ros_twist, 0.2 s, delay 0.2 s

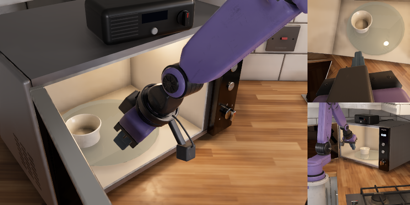R 418 -270 124, 47 -33 -82, -54 -84 3, 0. Camera 353 194 516, 1 -84 -55, -100 -2 1

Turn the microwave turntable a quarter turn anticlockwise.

twist: {linear: {x: 0.062, y: -0.015, z: -0.033}, angular: {x: -0.01, y: -0.08, z: -0.06}}
gripper: {position: 0.000}
